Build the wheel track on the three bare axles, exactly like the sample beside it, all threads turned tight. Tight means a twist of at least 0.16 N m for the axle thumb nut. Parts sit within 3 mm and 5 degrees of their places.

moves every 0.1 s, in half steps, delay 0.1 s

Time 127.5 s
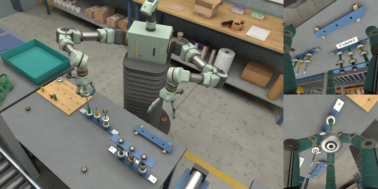C545 R427732479500600500560500580043t500471646i526515646m475515646e392674540 L539728448481598492579511440142t500582647i571459647m429459647e613691475

hold
hold
R501498502
hold
R499500503
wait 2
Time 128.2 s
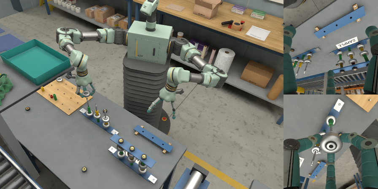C545 R427733479500600500560500580043t500471646i527515646m475515646e392674541 L539728448481598492579511440142t500582647i571459647m429459647e613691475

R502496504
hold
R502504504
R503520501
R501532502
R501534502
R501530502
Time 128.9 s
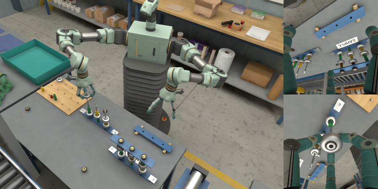C545 R427738479500600500560500580043t500471646i527515646m475515646e392677540 L539728448481598492579511440142t500582647i571459647m429459647e613691475

R502526504
R502534504
R502550504
R501568502
R501578502i490495496m510495496
